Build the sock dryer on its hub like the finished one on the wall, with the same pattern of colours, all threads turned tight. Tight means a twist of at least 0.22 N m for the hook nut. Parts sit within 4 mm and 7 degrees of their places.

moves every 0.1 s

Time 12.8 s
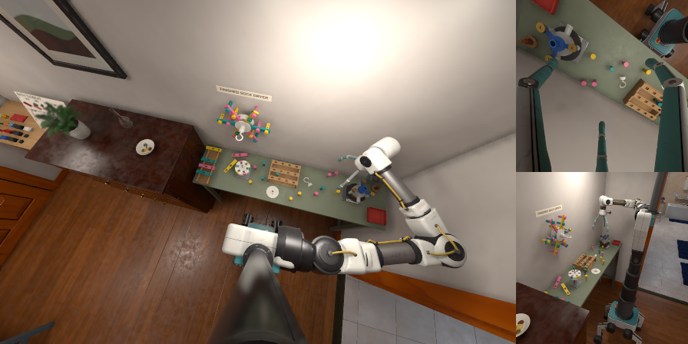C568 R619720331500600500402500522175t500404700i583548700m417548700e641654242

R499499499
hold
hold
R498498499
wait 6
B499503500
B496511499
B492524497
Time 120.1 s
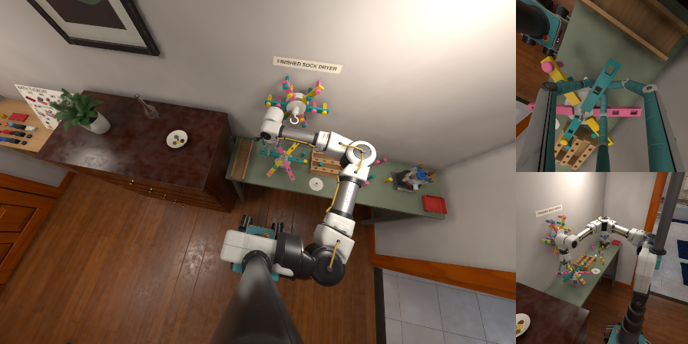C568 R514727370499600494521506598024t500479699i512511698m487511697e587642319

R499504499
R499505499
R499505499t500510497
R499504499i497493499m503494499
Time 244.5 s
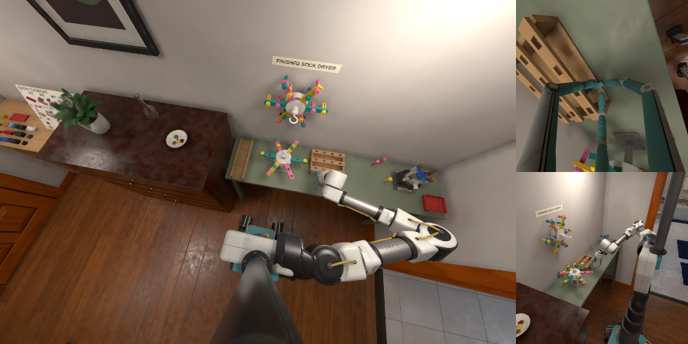C568 R591754341508592537406519473021t500483700i515508700m485509700e640656248

R501508504
R500507503
R500507502
R499506502
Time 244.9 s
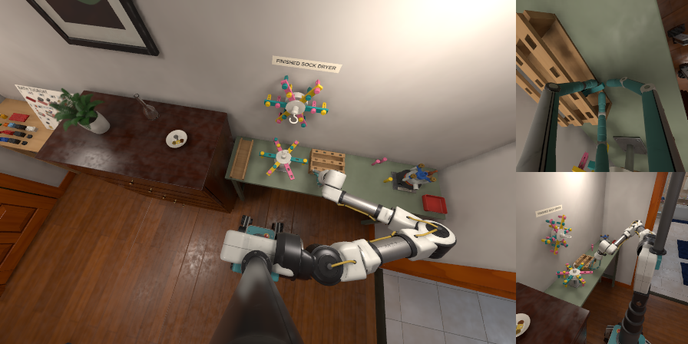C568 R592756343508592537406519473021t500483700i515508700m485509700e639656250

R499504502
R499502501
hold
hold
Rt500503500i497499500m503499500
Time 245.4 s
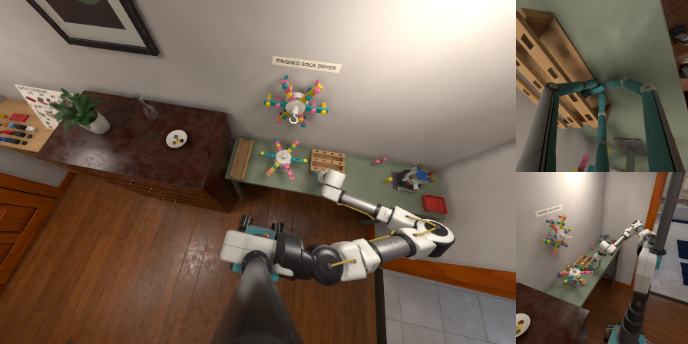C568 R592758343508592537406519473021t500483700i515508700m485509700e639656250

Rt500505500i495498500m505497500
Rt500505500i495497500
Rt500502499i498498499m502499499
Rt500506498i493496497m507496497
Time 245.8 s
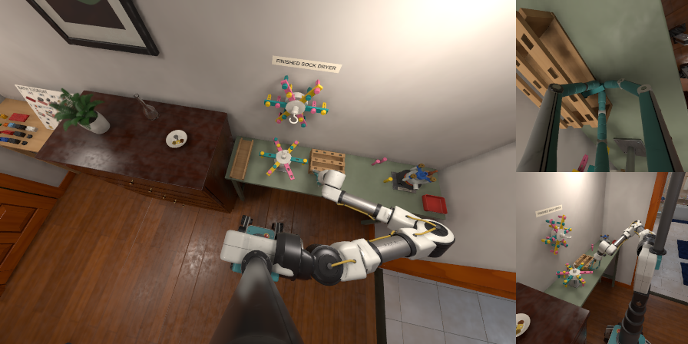C568 R592757343508592537406519473012t500488700i510505699m489507700e639656250

Rt500510496i489494495m512493495
Rt500510496i488493495m513491494
Rt500509497m513491495
Rt500507498i492495497m510492496
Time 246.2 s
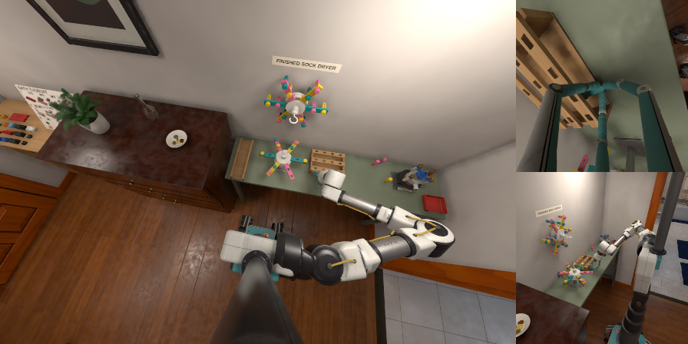C568 R592758343508592537406519473007t500490698i507504698m491506699e639656250

Rt500505499i494497498m508493497
hold
Rt500506498
Rm508494497
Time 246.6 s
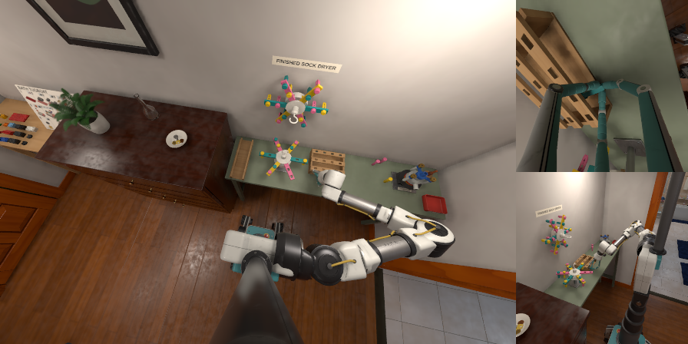C568 R592757343508592537406519473008t500489699i507504698m490506699e639656250

hold
hold
R497498494499500500500
R496497488498500500500
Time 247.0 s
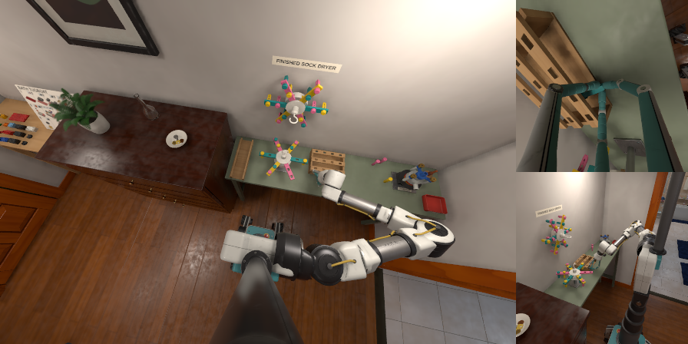C568 R592757343508592537406519473008t500489699i507504698m490506699e639656250

R495496481497501501500e502505485
R495495477495501501500e502506484
R494496474494503502500m508493497e502503485
R493495473493504502500
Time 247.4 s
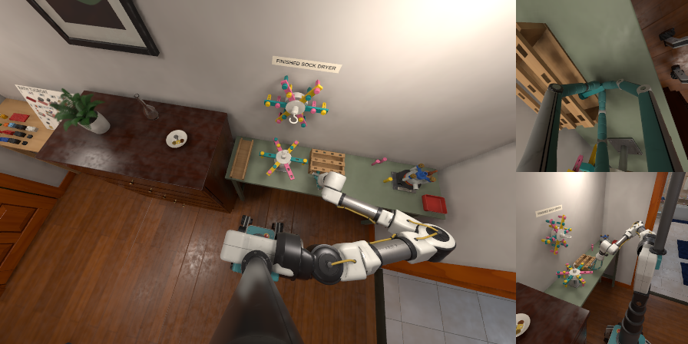C568 R590757336507594533405517473008t500489699i507504698m490506699e640658246

R492497476493509502500
R492498480494514501500
R492500485496519501500
R492501487496522501500
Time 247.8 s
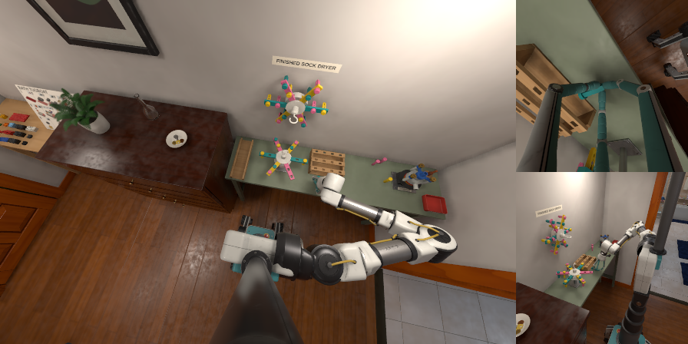C568 R588756328509596525402513486008t500489699i507504698m490506699e640658247

R492501489497523501500
R493502491497522501500
R494502493498519501500m508492496
R495502495499516501500
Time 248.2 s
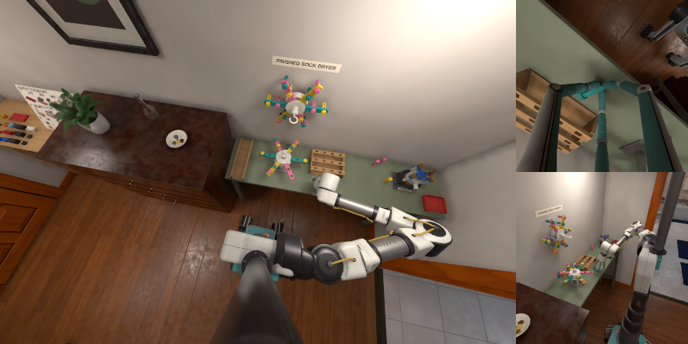C568 R586757325514597519401512510008t500489699i507504698m490506699e639659251

R496500497499511500500
R497500498500506500500
R498499499500503500500
R499500499500502500500
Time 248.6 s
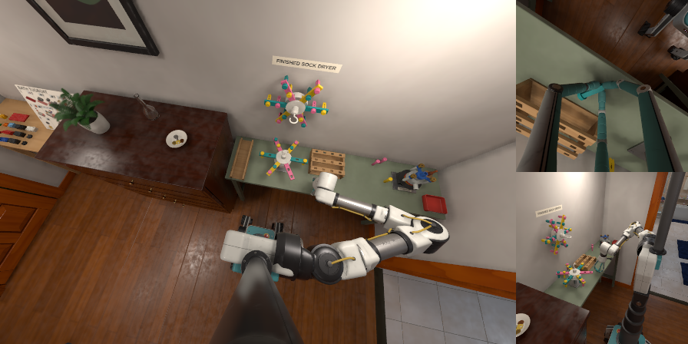C568 R586758324515597517403511520008t500489699i507504698m490506699e639659253

R499499499t500507498i493497497m509492496
hold
Ri492496497m509491496
Rt500508497
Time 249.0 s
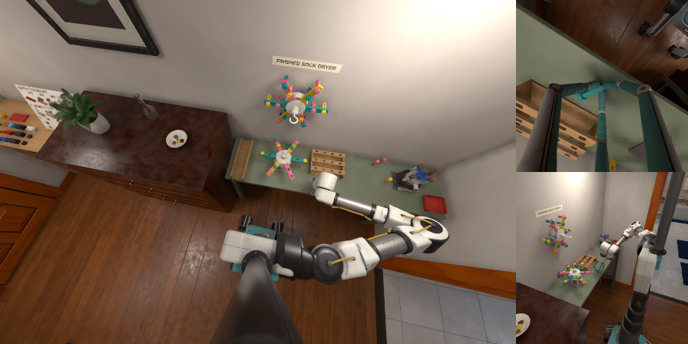C568 R586758324515597517403511521008t500489699i507504698m490506699e639659253

Rm510491495
hold
Rt500504499i496498499m505495498
Rt500500501i499500500m500500501
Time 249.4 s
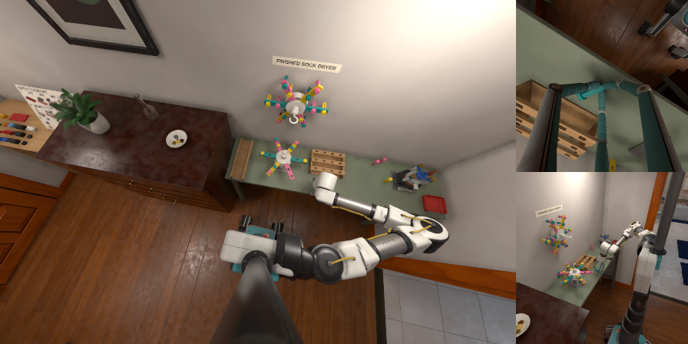C568 R586758324515597517403511521008t500489699i507504698m490505699e639659253

R499500499t500499500i501500500m499500500
Rt500499500i501501500m499501500
Rt500498499i502501499m498501499
Rt500497500i503502500
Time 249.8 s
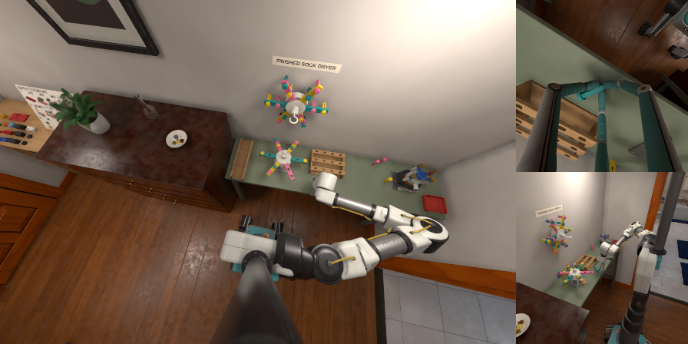C568 R586758324515597517403511521012t500487699i508505698m488507699e639659253

Rt500496500i503502500m497501500
Ri505503501m497501500
Rm498501500
Ri504502501m499501500
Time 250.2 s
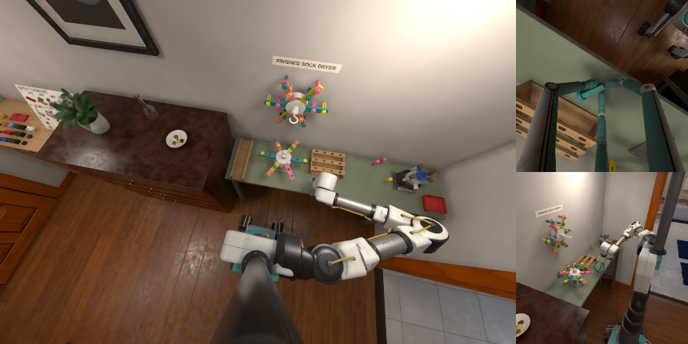C568 R586758324515597517403511521021t500483699i513508699m485508699e639659253

hold
Rt500499500
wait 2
R500487501499494500500t500495500i505503500m495503500
R502477504497487499500
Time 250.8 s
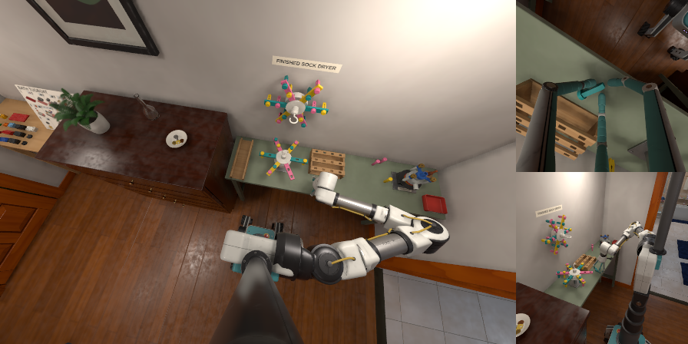C568 R586757324515598517402511518029t500479699i518510699m482510699e639659253

R507473508494475498500e502483494
R510478511491464497500e501483498
R512483514490457497500e500484501
R512486515490454498500
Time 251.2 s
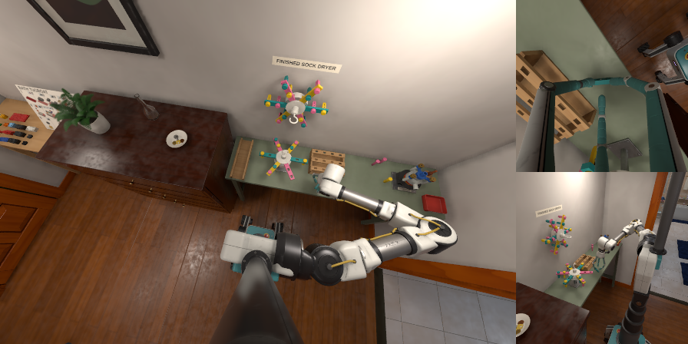C568 R589750328511599512404514477034t500477699i520512699m480511699e639654252

R512486515491454499500
R512488514492456500500
R510495511493464500500
R507504508495473500500
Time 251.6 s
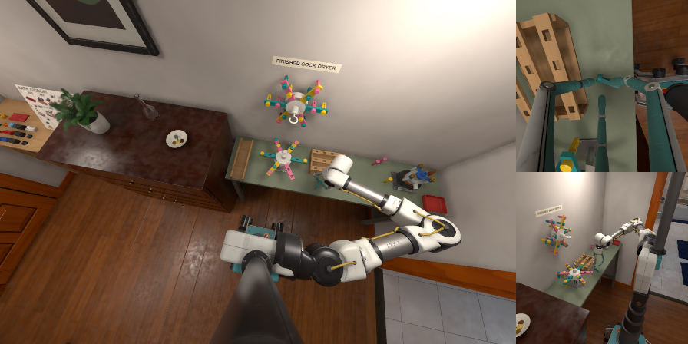C568 R593747332506600507425510434034t500477699i520512699m480511699e639651254

R504507505
R501504502499493500500
hold
R499499499
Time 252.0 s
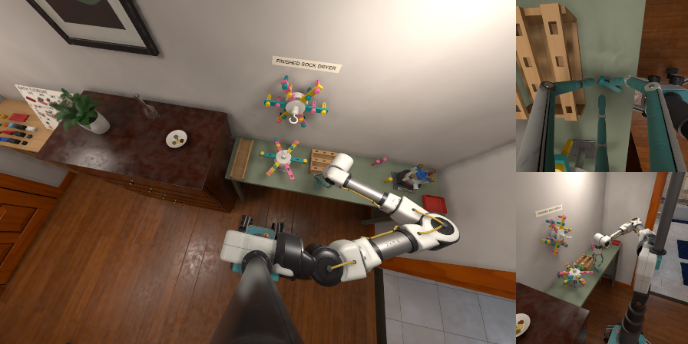C568 R594749333506600506432508427034t500477699i520512699m480511699e638651255

hold
hold
R499508500501500499500
R499516501501499499500
R499521501e499506504
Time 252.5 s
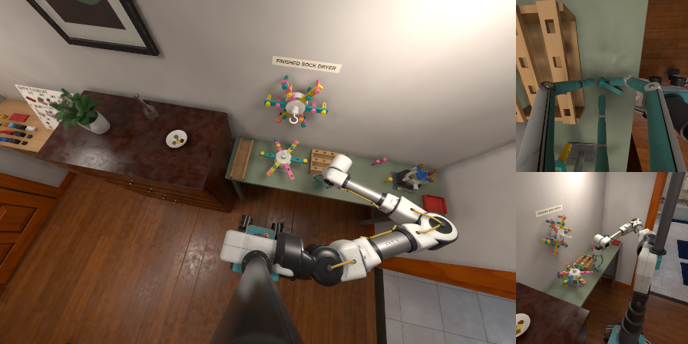C568 R594752333506600507432509427034t500477699i520512699m480511699e638652255

R500519501t500502500i498499500m502499500e499503504
R500515500t500504500i496498500m504498500
R500511500i496498500
Rt500504500i496498500m504498500
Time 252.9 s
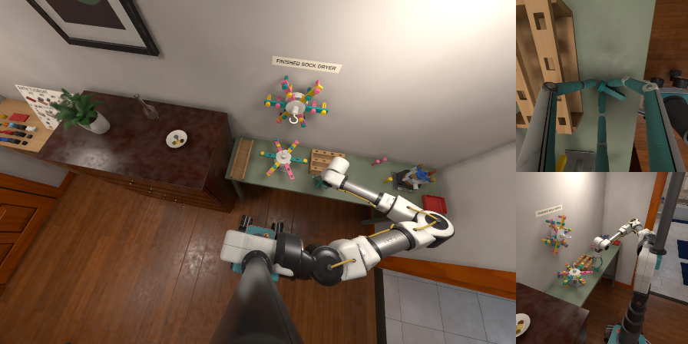C568 R594758334506600507432509427025t500481699i516510699m483509699e638653257

R499502500t500504500i496498500m504498500
Rt500504500i496498500
Rt500504500i496498500m504498500
Rt500504500i496498500m504498500
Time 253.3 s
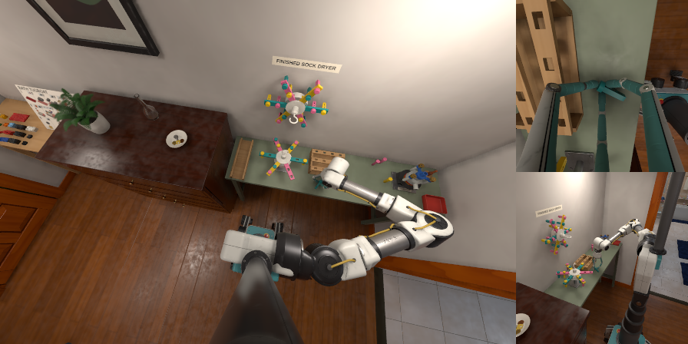C568 R594758334506600507432510427016t500486699i512508700m487508699e638653257

Rt500499500i496497500
Rt500503499i495496498m505497498
Rt500512496i487492494m512492495
Rt500519493i479488490m520488491
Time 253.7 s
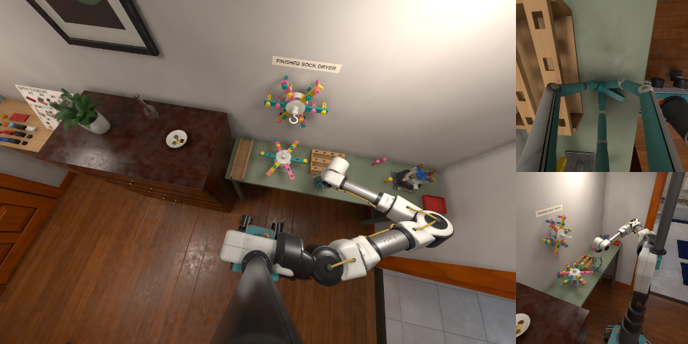C568 R594758334506600507432509427012t500487699i510506699m490506699e638653257

Rt500519492i479487489m521487490
R498491499501501502500t500518493
R496478500504504507500t500517494i480486490
R494463502509507515500m520486490
